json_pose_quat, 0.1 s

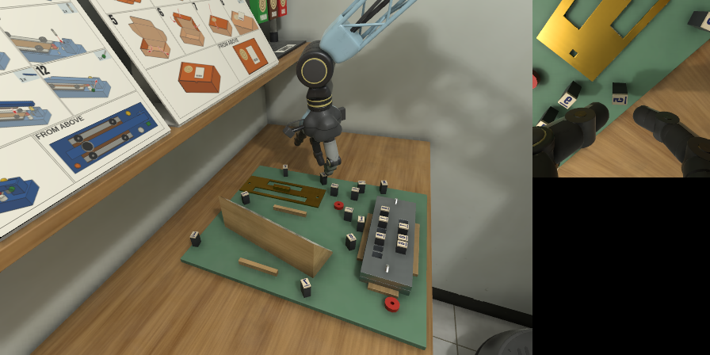R 849 -92 82, -7 -12 -99, 64 -77 5, 24, tips 0 -25 176, 30 125 157, 0 23 178, -30 124 157. Camera 696 589 511, 37 -74 -56, -91 -40 -8
{"arm": {"position": [0.849, -0.092, 0.082], "rotation": [0.047, 0.938, 0.339, -0.052], "gripper": 0.024, "thumb": [0.000, -0.025, 0.176], "index": [0.030, 0.125, 0.157], "middle": [0.000, 0.023, 0.178], "ring": [-0.030, 0.124, 0.157]}}

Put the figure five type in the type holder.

{"arm": {"position": [0.850, -0.090, 0.072], "rotation": [0.048, 0.938, 0.340, -0.052], "index": [0.030, 0.124, 0.157], "middle": [0.000, 0.022, 0.178]}}
